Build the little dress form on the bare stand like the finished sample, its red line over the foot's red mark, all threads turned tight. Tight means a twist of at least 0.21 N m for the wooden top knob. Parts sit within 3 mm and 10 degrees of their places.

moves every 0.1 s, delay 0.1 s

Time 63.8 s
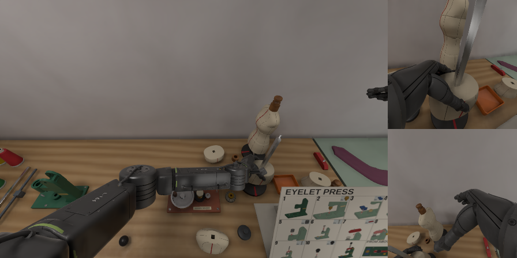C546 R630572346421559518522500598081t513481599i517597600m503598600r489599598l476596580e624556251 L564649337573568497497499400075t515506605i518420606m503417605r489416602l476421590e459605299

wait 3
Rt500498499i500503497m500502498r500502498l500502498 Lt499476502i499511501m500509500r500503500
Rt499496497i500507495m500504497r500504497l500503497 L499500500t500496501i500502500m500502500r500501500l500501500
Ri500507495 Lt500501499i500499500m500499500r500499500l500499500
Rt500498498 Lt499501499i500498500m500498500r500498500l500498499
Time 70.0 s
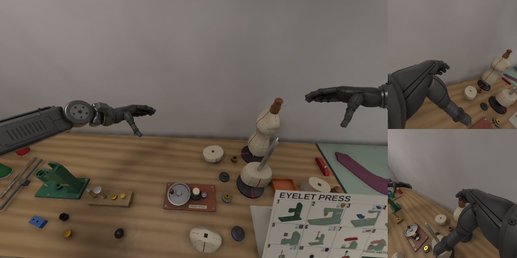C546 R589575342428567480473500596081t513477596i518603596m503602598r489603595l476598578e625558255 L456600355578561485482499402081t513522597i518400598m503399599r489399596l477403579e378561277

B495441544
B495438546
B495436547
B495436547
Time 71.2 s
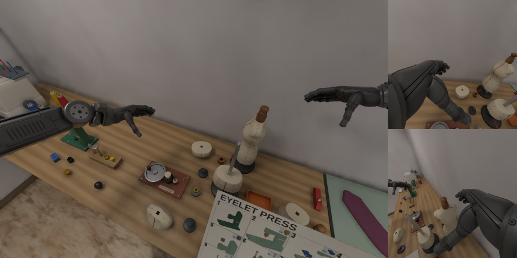C546 R588576342428566480473500596081t513477596i518602596m503602598r489603595l476598578e623558256 L455600355577562485482499402081t513522597i518400598m503399599r489399596l477403579e376561276

hold
hold
hold
hold
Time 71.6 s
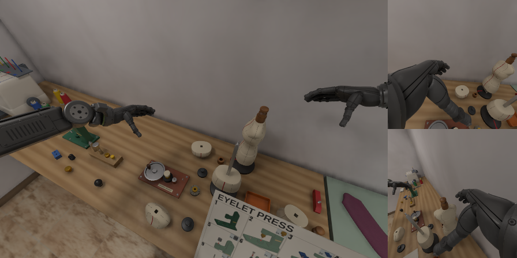C546 R589575342428567480473500596081t513477596i518602596m503602598r489603595l476598578e624558255 L456601355578561485482499402081t513522597i518400598m503399599r489399596l477403579e377561276

hold
hold
hold
hold
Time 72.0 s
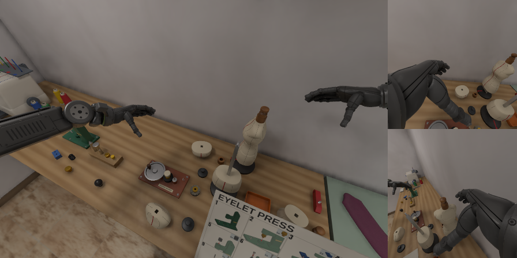C546 R589575342428566480473500596081t513477596i518602596m503602598r489603595l476598578e623558255 L456600355578561485482499402081t513522597i518400598m503399599r489399596l477403579e376561277

R499502499
R500517497501497499500
R501536494501495497500
R502551489501492496500
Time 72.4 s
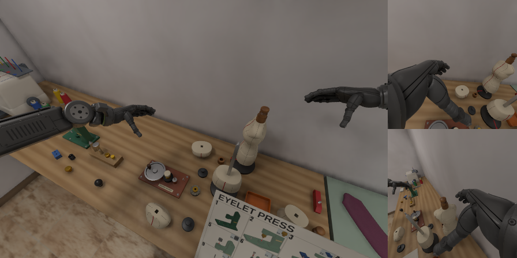C546 R589577342428567480472500596081t513477596i518602596m503602598r489603595l476598578e624559255 L456600355578561485482499402081t513522597i518400598m503399599r489399596l477403579e376561277

R503558484501491496500
R504560478502491496500
R505559474502491495500
R506558470502490495500
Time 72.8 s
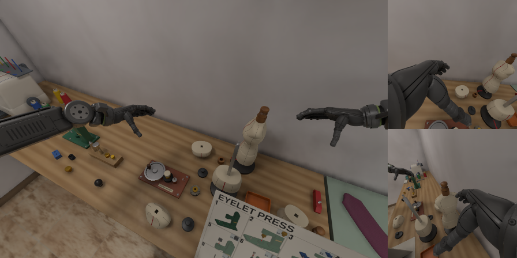C546 R590595337433570474464500593081t513477596i518602596m503602598r489603595l476598578e624563253 L456600354578561485482499402081t513522597i518400598m503399599r489399596l477403579e376561276

R507557468502490495500
R508556466502490495500
R508555464502490495500
R508554463502490496500
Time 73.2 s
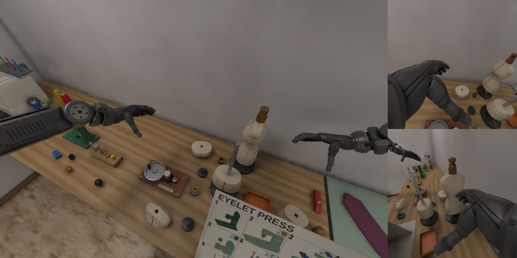C546 R593614327440574469454500589081t513477596i518602596m503602598r489603595l476598578e624566249 L456600355578561485482499402081t513522597i518400598m503399599r489399596l477403579e376561277

R508554462502490496500e500506493
R508554462503490496500e500506496
R508553463503490495500e499508497
R508553464503491495500
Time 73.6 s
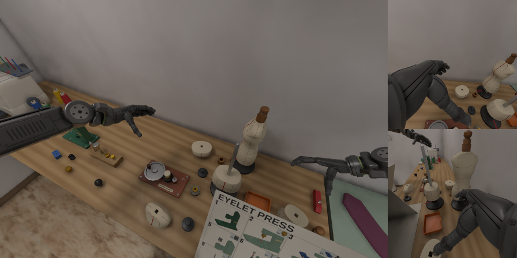C546 R595633315447577465444500583081t513477596i518602596m503602598r489603595l476598578e624568247 L456600355578561485482499402081t513522597i518400598m503399599r489399596l477403579e376561277

R507553467503491496500
R505549474502492497500
R503541483502493497500
R502527490
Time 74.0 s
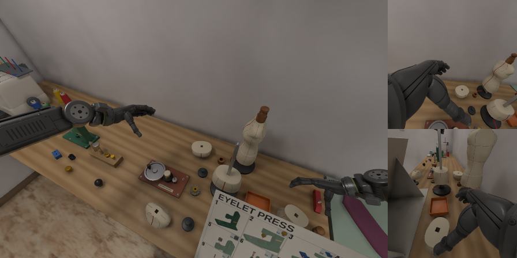C546 R598650305454581462436499577081t513477596i518602596m503602598r489603595l476598578e623573246 L456600355578561485482499402081t513522597i518400598m503399599r489399596l477403579e376561277

hold
hold
hold
hold
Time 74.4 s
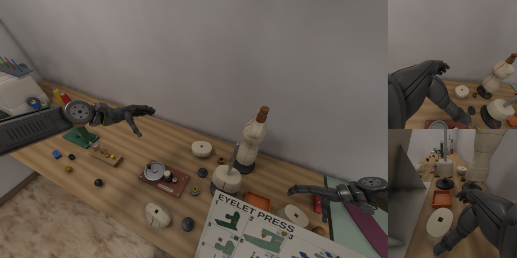C546 R599657302457582462433500574081t513477596i518602596m503602598r489603595l476598578e622576248 L456600355578561485482499402081t513522597i518400598m503399599r489399596l477403579e376561277

hold
R495513495
R491526490
R489532488
R490530488500501500500
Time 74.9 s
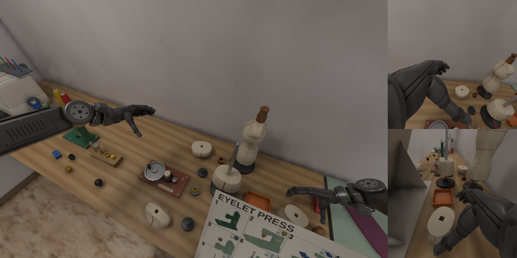C546 R598661301457582462433500574081t513477596i518602596m503602598r489603595l476598578e622578248 L456600355578561485482499402081t513522597i518400598m503399599r489399596l477403579e376561277

R492524490
R494519492
R496511495
hold
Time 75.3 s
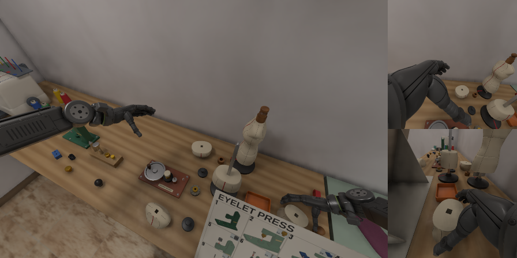C546 R595670298457582462433500575081t513477596i518602596m503602598r489603595l476598578e620583248 L456600355578561485482499402081t513522597i518400598m503399599r489399596l477403579e376561277

hold
hold
hold
Rt500504503i500495503m500495503r500494504l500495504
R500500499t500505503
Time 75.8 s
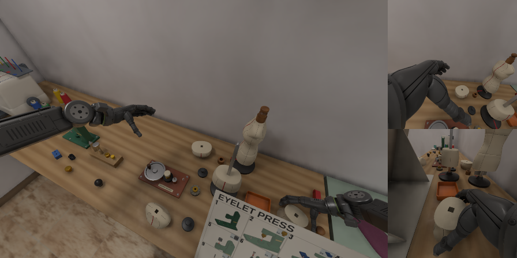C546 R594671297457582462433500575081t513477596i518602597m503602598r489603595l476598578e619584248 L456600355578561485482499402081t513522597i518400598m503399599r489399596l477403579e376561277

Ri500495503m500495503r500494504l500495504
Ri500496503m500496503r500494503l500494504
Rt500502501i500496502m500496503r500494503l499493504
Ri500496503m500496503r500494503
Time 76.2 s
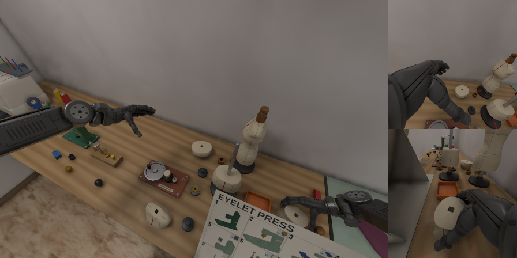C546 R595671297457582462433500575081t513482599i518596601m503596602r489594600l477588586e619584249 L456600355578561485482499402081t513522597i518400598m503399599r489399596l477403579e376561277

Rt500502502i499500500m500495503r500495502l500495503
Rt500503502i500501499m500494502r500495501l500495502
Rt500504502i500500499m500494501r500495500l500495502
Rt500506503i500501499m500495500r500495500l500497501
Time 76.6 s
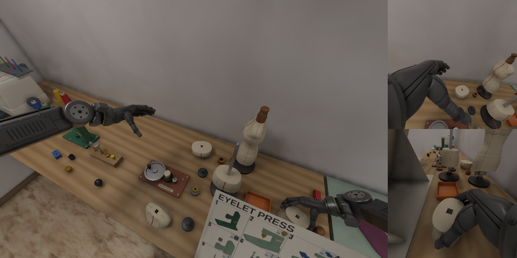C546 R595671297457582462433500575081t513485601i518594602m503589605r489588602l477579590e620584249 L456600355578561485482499402081t513522597i518400598m503399599r489399596l477403579e376561277

Rt500501501i500501499m500495500r500495500l500495501
Rm500494500r500495500l500492501
Rt500501500m500494500r500495500l500493501
Rm500495500r500495500l500494500
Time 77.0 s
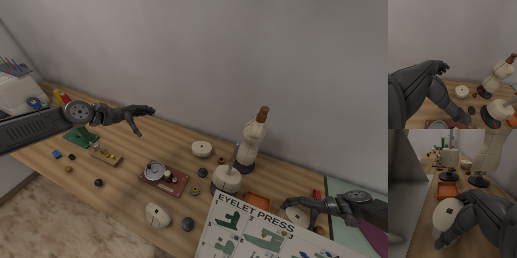C546 R595671297457582462433500575081t512483601i518594602m503583605r489581602l477571592e619584249 L456600355578561485482499402081t513522597i518400598m503399599r489399596l477403579e376561277

Rt500513504i499492503m500498500r501500500l500507499
Rt500530507i499485505m500495500r500502500l500512498
Rt501544507i499478506m500491500
Rt501546505i499476506m500488500
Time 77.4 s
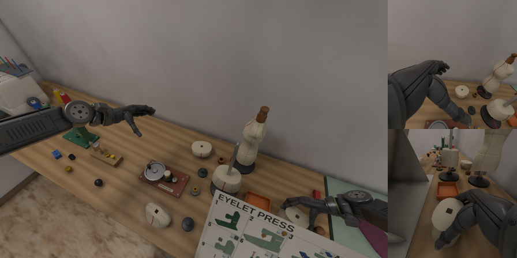C546 R595671297457582462433500575081t512486602i518593603m503582605r490580602l477579590e620584249 L456600355578561485482499402081t513522597i518400598m503399599r489399596l477403579e376561277

Ri499475506m500487500
Rm500486500
Ri498476505
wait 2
R499491501
R498480504t502537502i498476505m501484499
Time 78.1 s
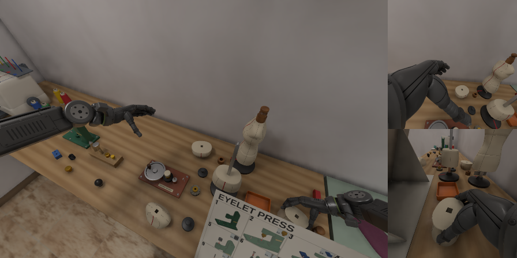C546 R595671298457582462433499575081t512492604i519591604m503583605r489581602l477580590e620584249 L456600355578561485482499402081t513522597i518400598m503399599r489399596l477403579e376561277

R497466511500502499500
R497455518500503499500
R495448525500505500500e508473497
R495445530500507501500e507474500
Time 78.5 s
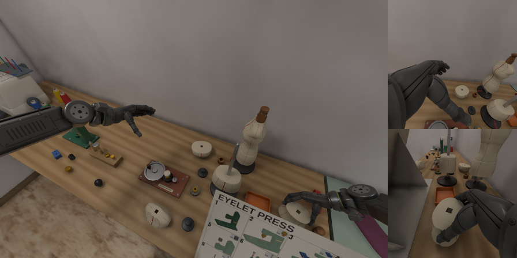C546 R594660301457582463435500576081t513493604i518591603m503583605r489581602l477580590e623576246 L456600355578561485482499402081t513522597i518400598m503399599r489399596l477403579e376561277

R494444533500508501500t501535502e505479499
R494444534500509500500e504483499
R494444535500509500500e503485501
R494444535500509500500e502486504
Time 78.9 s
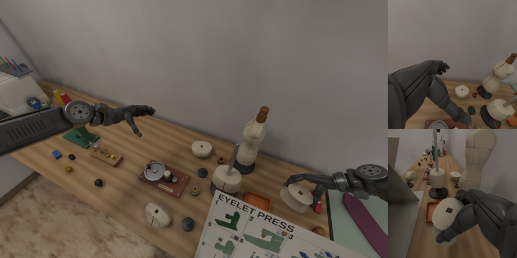C546 R592645311454582466441500581081t513493604i518591603m503583605r489581602l477580590e624571246 L456601355578561485482499402081t513522597i518400598m503399599r489399596l477403579e376561277

R494445535500509501500
R494444535500509501500
R493444535501509501500
R493444534501508500500
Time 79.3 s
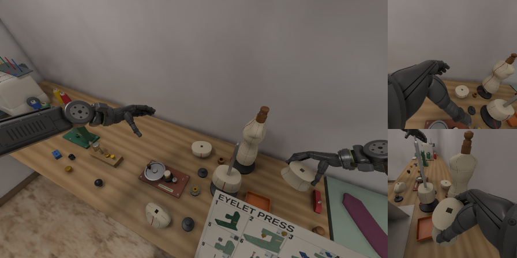C546 R590624325450582471451501587081t513493604i518591603m503583605r489581602l477580590e624566248 L456600355578561485482499402081t513522597i518400598m503399599r489399596l477403579e376561277

R494444533501508500500
R494443532500509500500
R494441531500509500500
R495441529500509500500
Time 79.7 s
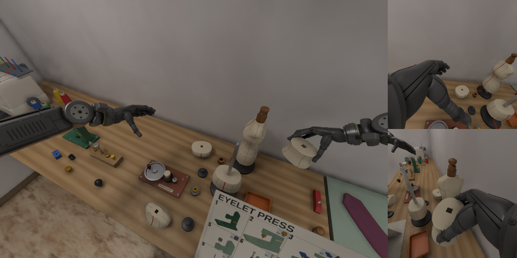C546 R588608335448582476458500591081t513493604i518591603m503583605r489581602l477580590e624564252 L456600355578561485482499402081t513522597i518400598m503399599r489399596l477403579e376561277

R495440527501509500500t500534502i499475505e496486519
R495441524501508500500e495486519
R496446519501508500500
R497454513500506500500
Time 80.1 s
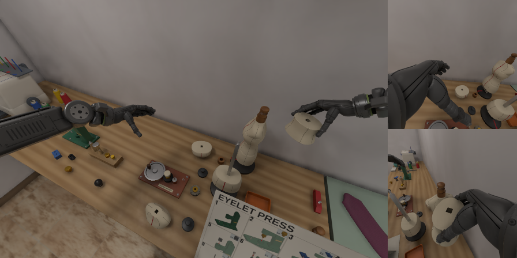C546 R587588345446582481467500595081t512493604i518591603m503583605r489581602l477580590e623560257 L456600354578561485482499402081t513522597i518400598m503399599r489399596l477403579e376561276

R498469508500504500500
hold
R499494500
hold
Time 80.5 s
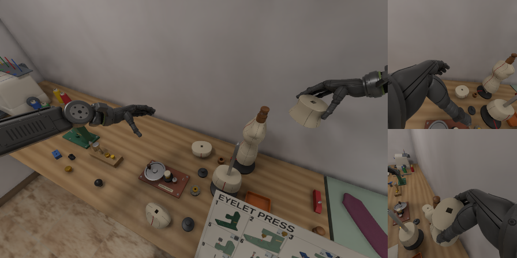C546 R586577349445582484473500596081t512493604i518591604m503583605r489581602l477580590e622557261 L456600354578561485482499402081t513522597i518400598m503399599r489399596l477403579e376561276

hold
hold
B499503497
B498509491
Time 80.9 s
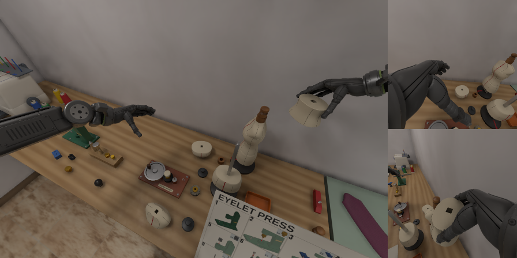C546 R586576349445582484473500596081t512493604i518591604m503583605r489581602l477580590e622557261 L456600354578561485482499402081t513522597i518400598m503399599r489399596l477403579e376561276

B497516485
B496523479
B494530473
Rt500532502m501483500 B493536468
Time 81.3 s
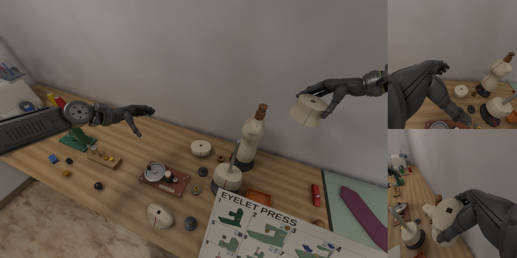C546 R585577349445582484473500596081t512493604i518591604m503583605r489581602l477580590e622557262 L455600354577562485482499402081t513522597i518400598m503399599r489399596l477403579e376561275

B492541463
B492546457
B492551452
B491556449
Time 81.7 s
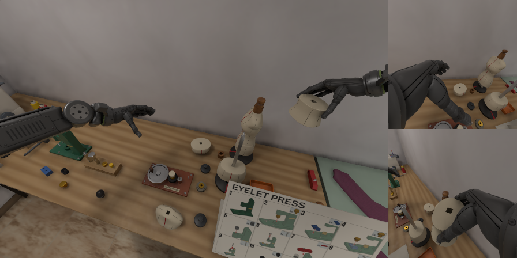C546 R586576349445582484473500596081t512493604i518590604m503582606r489581602l477580590e623557264 L456600355578561485482499402081t513522597i518400598m503399599r489399596l477403579e378561275

B490560446
B490563442
B490566439
B489569437
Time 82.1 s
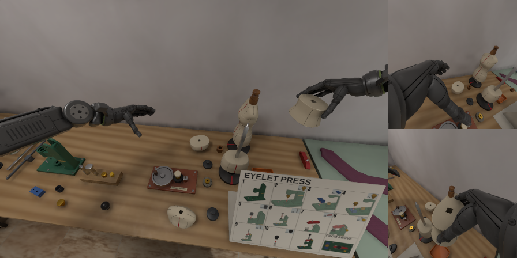C546 R586576349445582484473500596081t512493604i518590604m503582606r489581602l477580590e624557265 L456600355578561485482499402081t513522597i518400598m503399599r489399596l477403579e378561275

B489570436
B489571435
B489571435
B489571435
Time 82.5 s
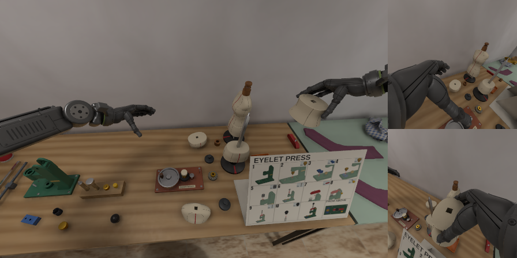C546 R586576349445582484473500596081t512493604i518590604m503582606r489581602l477580590e624557265 L456600355578561485482499402081t513522597i518400598m503399599r489399596l477403579e379561275

B489569436
B489568438
B490566440
B490563442
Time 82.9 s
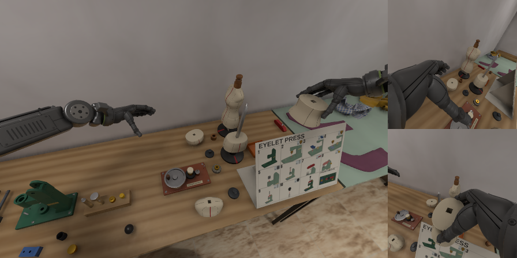C546 R586576349445582484473500596081t512493604i518590604m503582606r489581602l477580590e622557262 L456600355578561485482499402081t513522597i518400598m503399599r489399596l477403579e376561277

B490559446
B491555450
Rt501531502 B492550454
B492545458
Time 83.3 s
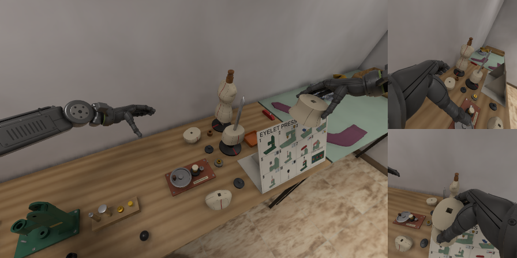C546 R586576349445582484473500596081t512493604i518590604m503582606r489581602l477580590e624557264 L456600355578561485482499402081t513522597i518400598m503399599r489399596l477403579e379561275

B493540463
B494534468
B495528474
B495521480
